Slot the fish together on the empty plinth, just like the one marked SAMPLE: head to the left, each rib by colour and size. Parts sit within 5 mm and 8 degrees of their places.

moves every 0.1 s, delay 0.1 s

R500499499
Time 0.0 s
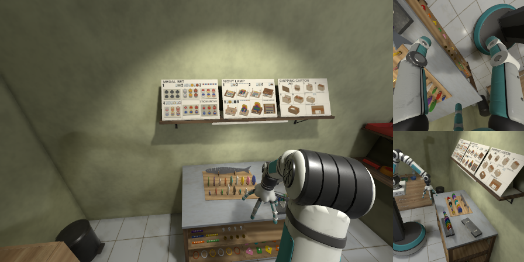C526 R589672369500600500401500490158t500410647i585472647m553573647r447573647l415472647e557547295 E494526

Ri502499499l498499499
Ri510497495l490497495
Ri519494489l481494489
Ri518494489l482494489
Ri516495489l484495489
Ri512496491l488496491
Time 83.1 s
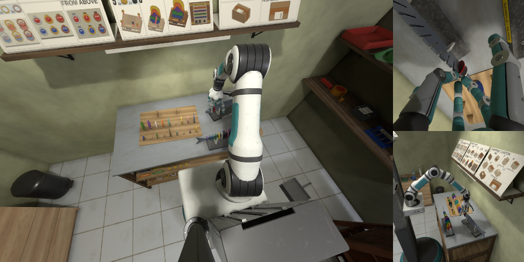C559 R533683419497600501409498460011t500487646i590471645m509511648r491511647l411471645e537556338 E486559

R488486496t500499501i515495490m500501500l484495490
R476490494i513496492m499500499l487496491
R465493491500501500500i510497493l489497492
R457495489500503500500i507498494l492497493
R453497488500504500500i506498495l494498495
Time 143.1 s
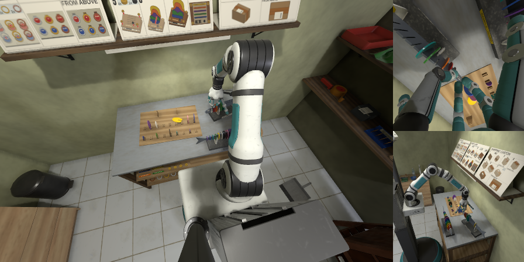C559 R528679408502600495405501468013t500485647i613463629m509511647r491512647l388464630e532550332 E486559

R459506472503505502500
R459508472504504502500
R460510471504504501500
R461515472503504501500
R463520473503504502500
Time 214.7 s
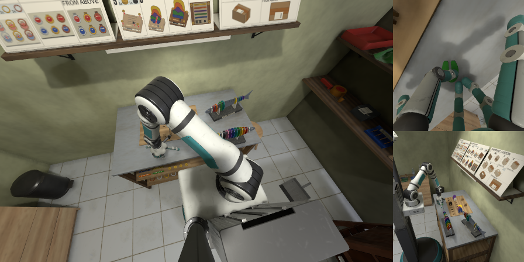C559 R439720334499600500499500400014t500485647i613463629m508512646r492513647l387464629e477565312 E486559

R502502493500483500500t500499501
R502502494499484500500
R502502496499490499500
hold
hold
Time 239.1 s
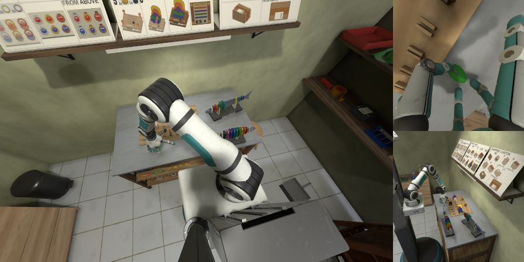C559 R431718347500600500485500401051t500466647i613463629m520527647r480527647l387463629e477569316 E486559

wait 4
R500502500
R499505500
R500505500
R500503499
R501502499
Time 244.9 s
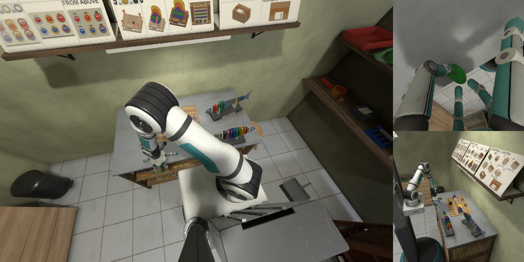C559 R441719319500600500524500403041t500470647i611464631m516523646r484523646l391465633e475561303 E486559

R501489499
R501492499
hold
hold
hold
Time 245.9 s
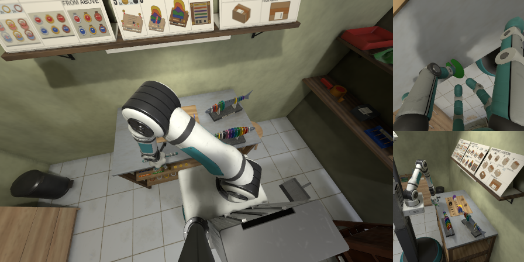C559 R442715316497599512524512404030t500478647i611464631m514519647r486519647l391465633e477557297 E486559

R502498493508500502500t500505498i500500499m497496498r503496498l497499497
R502498494508500502500t500502500i502499498m498498500r502498500l496499496
R502498494507500502500t500502500i502499498m499499500r501499500
R503498493508500502500t500504499i501499499m498497499r502497499l498499498
R503498492511500503500t500499500i502499498m499499500r501499500l496499496
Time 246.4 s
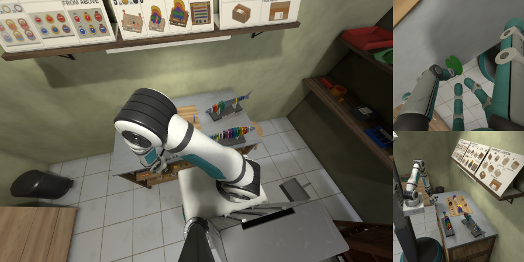C559 R442714313494596526524527407022t500482646i611464631m511516646r488516646l391465633e475556290 E486559

R503498491514500503500t500499500l498499498
R503499490516501504500t500498501
R503501490517501505500
R503503491517500505500
R503503492517500504500l496499496
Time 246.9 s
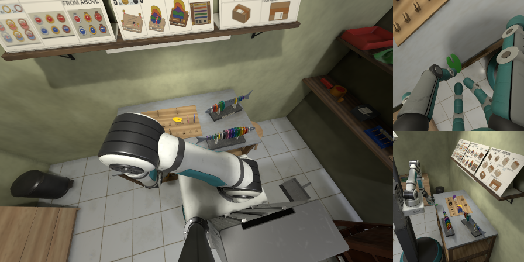C559 R443714309487584553520555419021t500481647i612463630m511515646r489515646l392465633e469561276 E486559

R503504493517500504500
R503506493517500504500
R502508494517500505500
R502509495518500505500
R502510496518500504500
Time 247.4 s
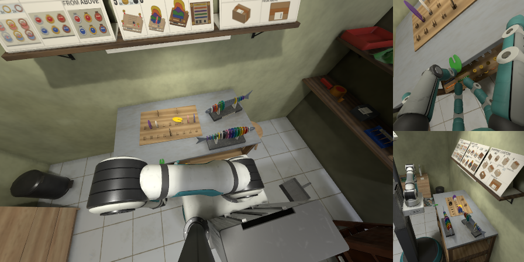C559 R444717306481560577514580441021t500481647i612463629m511515646r489515646l392465633e461578259 E486559

R502511497517500504500
R502512498517500504500
R502512499516499504500
R501507499510499503500
R501502500504500501500
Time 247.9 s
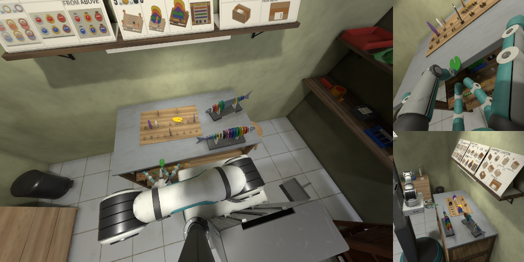C559 R444722306477535591508594466021t500481647i612463629m511515646r489515646l392465633e456599248 E486559

hold
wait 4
R500500501
hold
hold
R501499501
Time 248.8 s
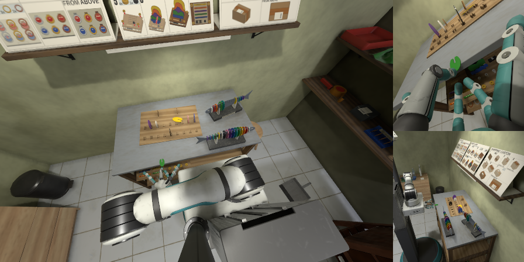C559 R444723306478534591508594467021t500481647i612463629m511515646r489515646l392465633e456599248 E486559

hold
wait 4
R499501507
R497502513
R497502514500501500500
R498501513
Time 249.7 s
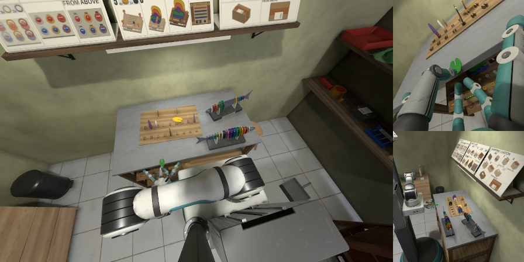C559 R443723310478534591508594467021t500481647i612463629m511515646r489515646l392465633e455600252 E486559

R498501510
R499500508
R500499506
R500499505
hold
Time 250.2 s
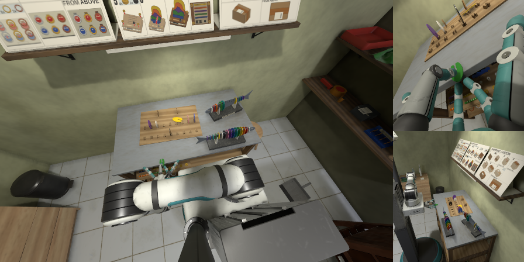C559 R442724314478534592508594467021t500481647i612463629m511515646r489515646l392465633e454601256 E486559

hold
hold
Rt500503500m498497500r502498500l495498496
Rt500505500m497496500r503496500
Rt500505500
Rt500505500m497496500r503496500
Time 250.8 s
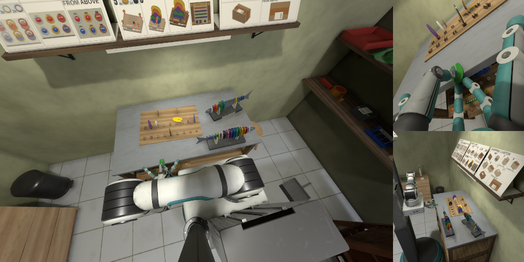C559 R442724314478534592508594467014t500485647i612463629m509512647r491512647l388463630e454601256 E486559

Rt500505500m497496500r503496500
Rt500505500m497496500r503496500
Rt500505500m497495500r503496500
Rt500505500m496495501r504495500
Rt500500499m495494502r505494502
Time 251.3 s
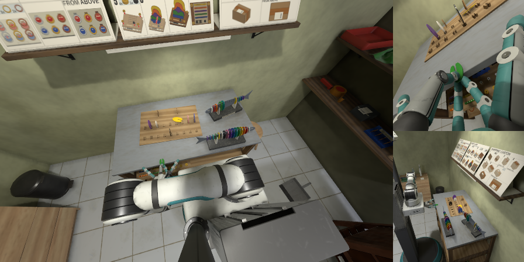C559 R442724314478534592508594467004t500491648i612463629m507508649r493509648l387463629e454601256 E486559

Rt500504497m497496496r503497497l501500501
Rt500508495i497501503m495495493r505495493l505502505
Ri493502506m495495492r505495492l506502505
Rt500507496i492503507l506502505
R501500501t500504498i493503506m496494496r504494496l506502505
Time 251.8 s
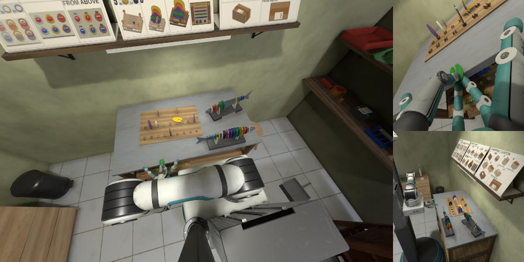C559 R442724314478534592508594467002t500493646i607465634m506508647r494508647l393465634e453601256 E486559

Ri494502505r504494496l506502505
Rt500504498i494502505l506502505
Ri496501503m495493495l506502504
hold
hold
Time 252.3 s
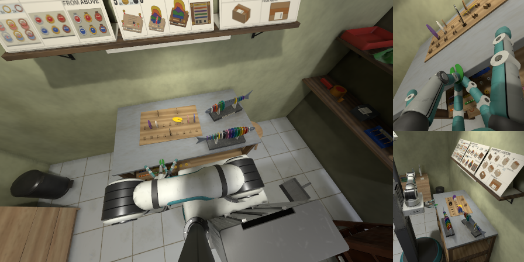C559 R442724314478534592508594467002t500493646i600467640m506508647r494508647l402468641e453601257 E486559

Rm495494496r505494495l503501502
Rl505502503
hold
hold
hold
Rr505494496l502501501
hold
hold
hold
Rl502500501
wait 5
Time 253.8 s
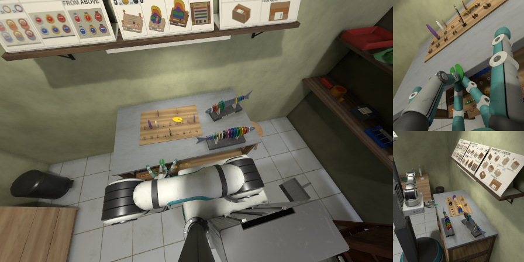C559 R442724314478534592508594467002t500493646i600467640m506508647r494508647l409470645e453601257 E486559

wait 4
R501498500
R501497500
R500496500
R500495501
R501493502499500500500
R501491502497500500500
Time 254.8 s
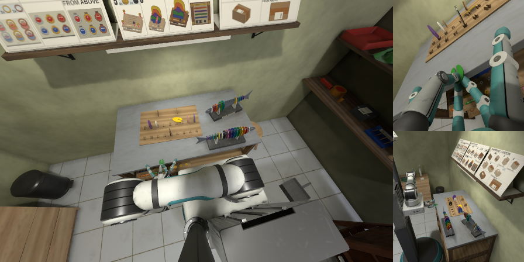C559 R442722314478534591508594467002t500493646i600467640m506508647r494508647l409470645e454598257 E486559

R500489503494500499500
R500488505491500498500t500506497
R499487508488500497500
R498486510487500497500
R498484512486500497500
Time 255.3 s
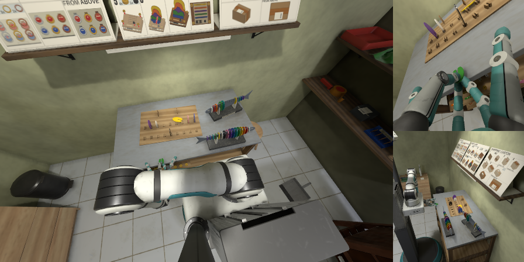C559 R441716317480549585512587452002t500493646i600467640m506508647r494508647l409470645e458582266 E486559

R498484512486500497500
R499489508491500498500
hold
hold
R501500500500500500500
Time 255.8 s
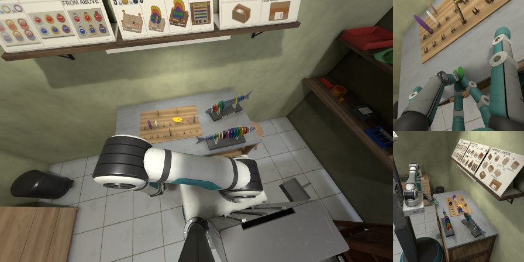C559 R440712320482563576515578439002t500493646i600467640m506508647r494508647l409470645e463571273 E486559

hold
hold
R501499500
hold
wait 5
R501486500
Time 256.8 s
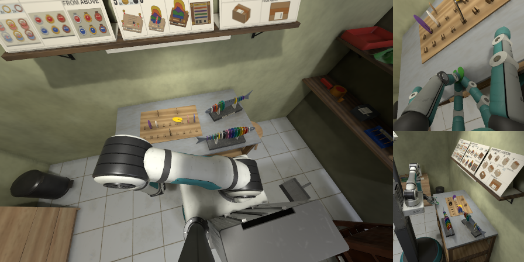C559 R441712321482563576515578439002t500493646i600467640m506508647r494508647l409470645e463571273 E486559

R502472501
R505460504
R509453507499502500500
R514450512496506502500t500505497m494493495
R518452516493510503500
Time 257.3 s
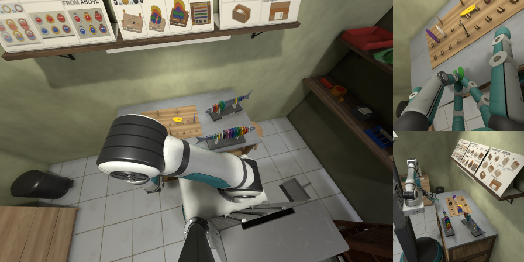C559 R444690324484565574511576436002t500493646i600467640m506508647r494508647l409470645e480550276 E486559

R524456521492512503500
R529461526491513503500
R534468529491513503500
R537474532492512504500
R538480534492512504500
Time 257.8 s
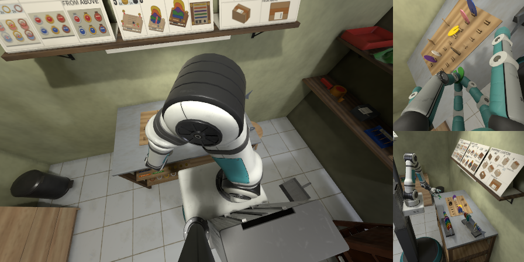C559 R460671338495576565490564424002t500493646i600467640m506508647r494508647l409470645e510533283 E486559

R539485535492513503500
R541490535492513503500
R541493535492512503500
R542496536492512503500
R542498536492512503500
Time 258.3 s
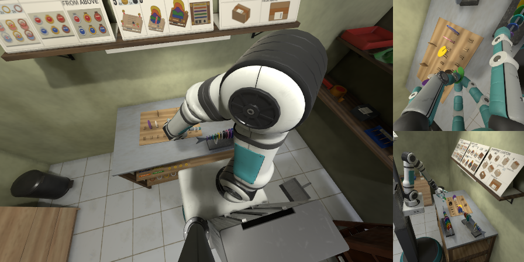C559 R483666357503586551468549419002t500493646i600467640m506508647r494508647l409470645e525529286 E486559

R541498536492512503500
R542498536491512503500
R542499536491512503500
R542499536492512503500
R542499535492512503500
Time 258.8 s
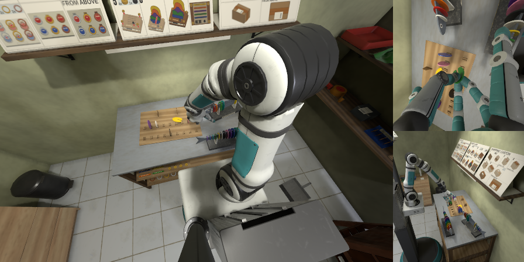C559 R505666377507594534446533422002t500493646i600467640m506508647r494508647l409470645e529531294 E486559

R542499535492512503500t500504498
R542499536492512503500
R542500536492512503500
R543500535491512503500t500505497m495495496
R543500535491512503500
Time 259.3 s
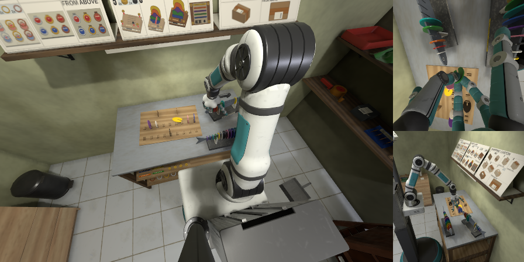C559 R528666397506598516428516433002t500492646i600467640m506507647r494508647l409470645e534536311 E486559

R542501535492512503500
R542501535492512503500
R542501535492512503500
R542502536492512503500
R542503535493511503500
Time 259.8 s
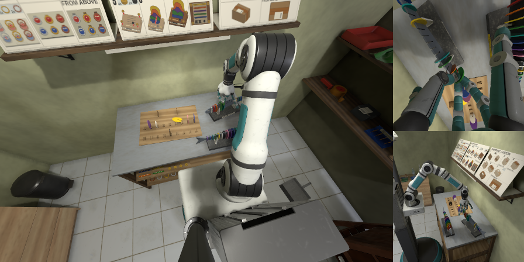C559 R551668416501600499413500450002t500493646i600467640m506507647r494508647l409470645e543549332 E486559

R542504535494509502500
R542504534
R541505534
R539507532
R535510529
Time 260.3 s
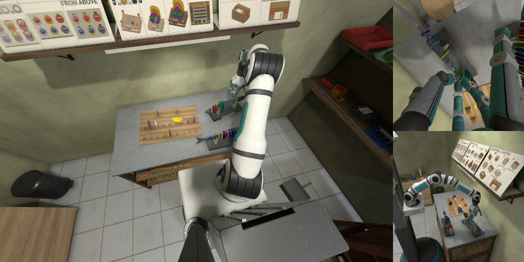C559 R574671435498600493410495457002t500492646i600467640m506507647r494508647l409470645e554570347 E486559

R527512523
R517513515
R508511506
R502508501
R499504499
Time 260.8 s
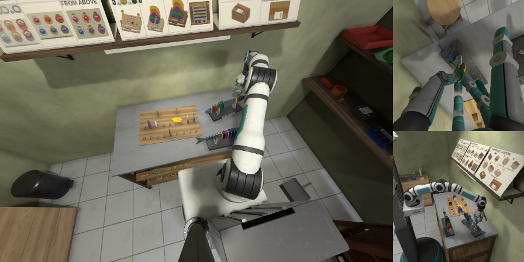C559 R582678443499600493410496457002t500492646i600467640m506507647r494508647l409470645e559583353 E486559

R499502499
R499501499
hold
hold
hold
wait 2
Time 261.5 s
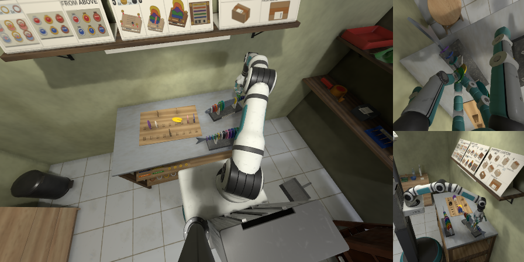C559 R582679443499600493410496457002t500492646i600467640m506507647r494508647l409470645e559584353 E486559

hold
R499498497
hold
hold
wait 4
R499501499501500498500
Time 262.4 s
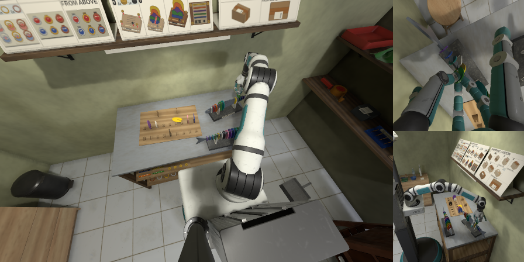C559 R582679442499600493410496457002t500492646i600467640m506507647r494508647l409470645e558583353 E486559

R498504499502500497500
R498508499
R499512498
R500511498
R500507499
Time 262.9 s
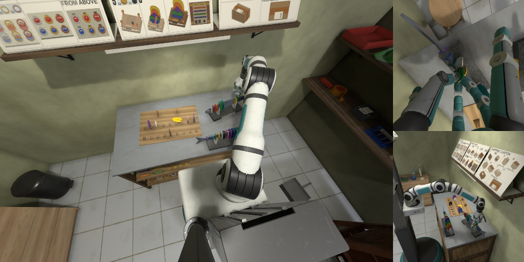C559 R582684442501600495410499457002t500492646i600467640m506507647r494508647l409470645e558583353 E486559

R500506499
R500506499
R500505499
R500502499
R500500499
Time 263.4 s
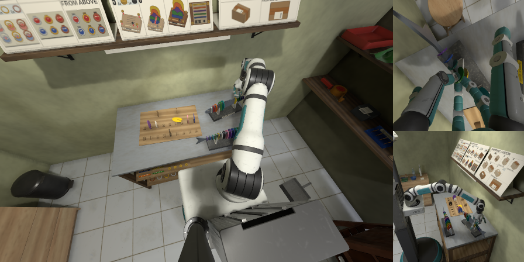C559 R582687442501600495410499457002t500493646i600467640m506507647r494508647l409470645e558585354 E486559

hold
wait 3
Rt500502499m498497498r502497498
Rt500500501m500499500r500499500
Rt500499500m500501500r500501500
Rm500501500r500501500
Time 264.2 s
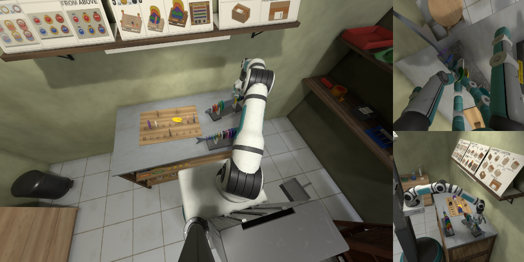C559 R582687442501600495410499457004t500491647i600467640m507508648r493508648l409470645e558585354 E486559

Rt500499499r500501500
Rm501501499r499501499
Rt500496499m502503499r498503499
Rt500496500
Ri505498496l491497495
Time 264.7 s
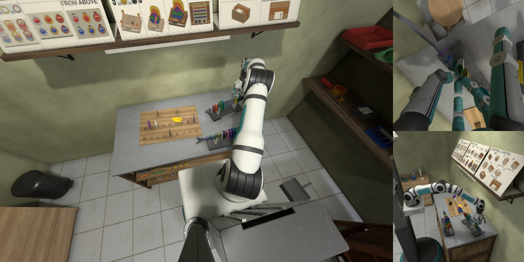C559 R582687442501600495410499457010t500488646i600467640m509510646r491511646l409470645e558585354 E486559

Ri509497493l485495490
R500497498t500499500m500501500l484495489
R500493498i505499496r501500500l487496490
R500487499i504499496m499500500l491497493
R499482499i505499496l494498495
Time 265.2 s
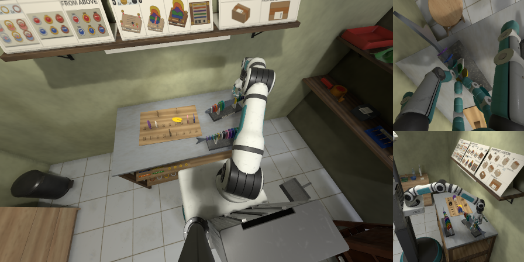C559 R582684442502600495410499457013t500486646i607465634m509512646r491512647l391464632e558584353 E486559

R492482497i505498495
R480487493l499500499
R467492489i502499498
R457494486500501500500l499500499
R452496484500502500500l498499498
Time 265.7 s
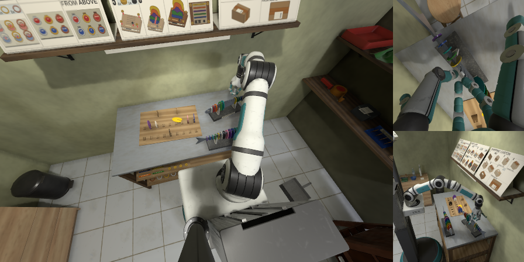C559 R568678438502600495409499458012t500486646i613463629m508512647r492512646l389464631e551573350 E486559

R450497483500502500500
R450498484500503500500
R450498484501503500500l499500499
R450498483501503501500
R450498483500503501500
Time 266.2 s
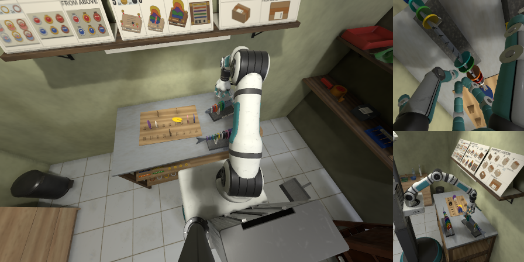C559 R541678430502600496407500463012t500486646i613463629m508512647r492512646l388464630e539563344 E486559

R450499484500503500500
R450500484500503500500l498499498
R450499484501503501500
R451499484501502501500
R451499484500502501500l499500499
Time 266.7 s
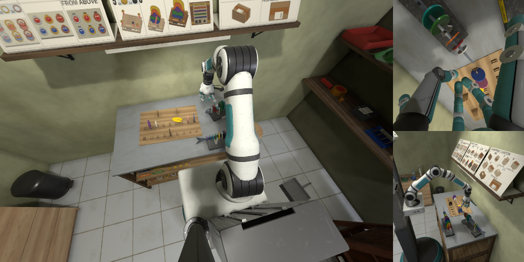C559 R513678421501600498405501468012t500486646i613463629m508512647r492512646l387463629e527558339 E486559

R451500483500503501500
R451500484501503501500
R451500484501503501500
R451501484500503501500
R451501484500503500500
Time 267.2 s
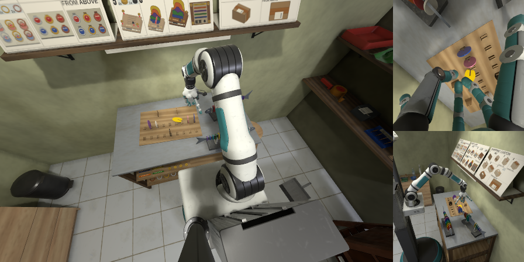C559 R485678413501600498404500473012t500486646i613463629m508512647r492512646l389464631e515557335 E486559

R451502484500503500500
R451502484501503501500
R451503484501503501500
R451504484501503501500
R452505484500503501500
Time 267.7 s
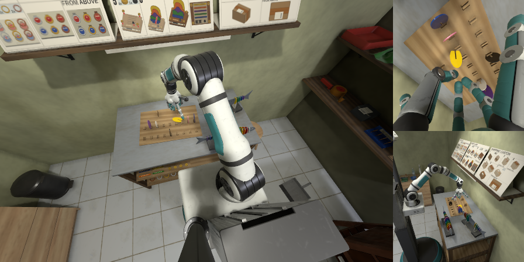C559 R457680404501600500402501479012t500486646i613463629m508512647r492512646l389464631e502561332 E486559

R452506484500502501500
R452508484501502501500
R453511484
R456514485
R461518487
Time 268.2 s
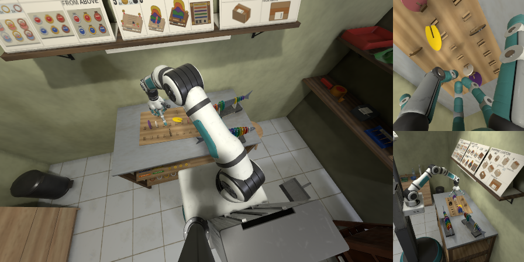C559 R430686396501600500402501482012t500486646i613463629m508512647r492512646l389464631e488570330 E486559

R472519491
R485519494
R494513497
R499505498
R501500499
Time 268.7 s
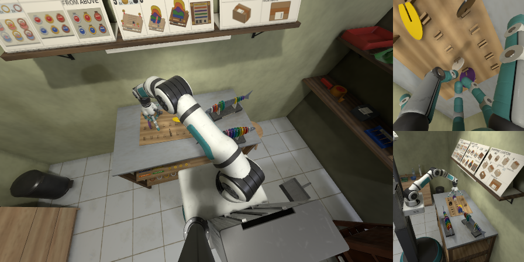C559 R421695393500600500402500482012t500486646i613463629m508512647r492512646l389464631e483578331 E486559

hold
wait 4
R502498500
R503498500
hold
hold
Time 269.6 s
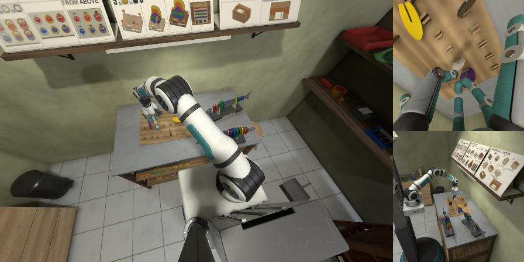C559 R422695393500600500402500482012t500486646i613463629m508512647r492512646l389464631e483578331 E486559

hold
R501508499
R502517499
R502520499
R501516500
R501511499
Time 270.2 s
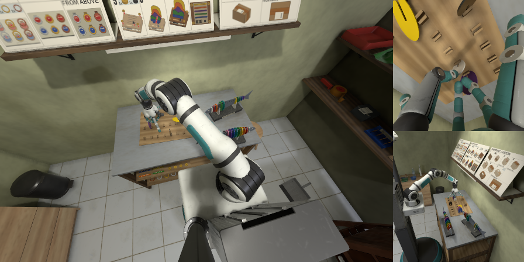C559 R422702393500600500402500482012t500486646i613463629m508512647r492512646l389464631e481583332 E486559

R501506499
hold
R501500499
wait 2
Rt500503500m498497500r502497500
R501500499t500504500m497496500r503496500
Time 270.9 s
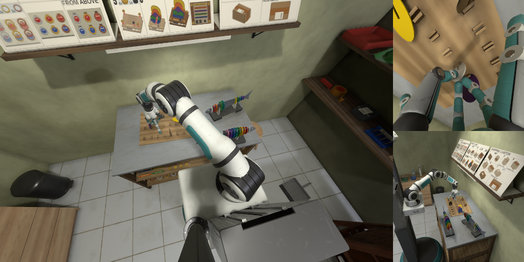C559 R422705393500600500402500482012t500486646i613463629m508512647r492512647l389464631e481584333 E486559

Rt500504500m497496500r503496500
R501500500t500504500m497496500r503496500
Rt500504500m496495501r504495501
R502498499t500505500m495494501r505494501
R502495499t500502498i499501501m496497497r504497497l499500499
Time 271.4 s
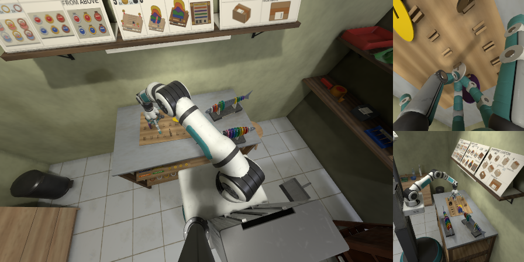C559 R422706393500600500402500482003t500491647i613463629m507508649r493508649l389464631e481584333 E486559

R501493499t500505495i495502505m495495493r505495493l502500501
R501488499t500506495i494502505m495495493r505495493l505502505
R501484499t500508496i494502505m494494494r506494494l507502505
R501482499i494502505l506502504
R502484499i494502505l505502504
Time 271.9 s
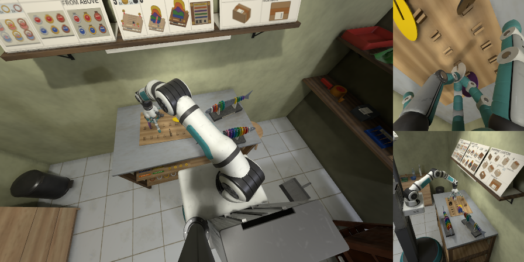C559 R422700393500600500402500482001t500492646i607466634m506507647r494507647l396466637e482580332 E486559

R502490499t500506497i494502505l506502504
R501495500i494502504l506502504
Ri495501503l504501502
Rl504501502
R502497499i496501502l504501502
